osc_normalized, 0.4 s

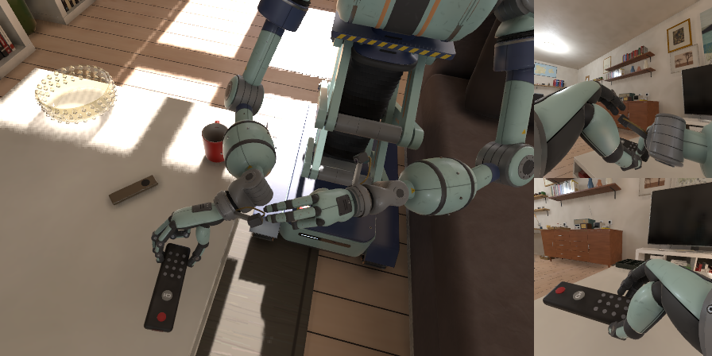R 605 -350 129, 65 -20 -73, 14 -91 38, 46, tips 15 15 124, 24 76 126, 6 76 125, -10 43 56. L 496 -162 238, 15 -87 -46, -67 25 -70, 77, tips 15 -1 125, 23 -93 126, 6 -93 125, -10 -40 66. Camera 799 -153 761, -57 -8 -82, -23 97 7

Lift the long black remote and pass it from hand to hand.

[-0.343, -0.088, 0.270, -0.281, -0.118, 0.356, 0.34, 0.000, 0.000, 0.000, 0.000, 0.000, 0.000, 0.000, 0.000, 0.000, 0.000, 0.000, 0.000, 0.209, -0.491, 0.111, 0.348, -0.260, -0.135, -0.63, 0.000, 0.000, 0.000, 0.000, 0.000, 0.000, 0.000, 0.000, 0.000, 0.000, 0.000, 0.000]
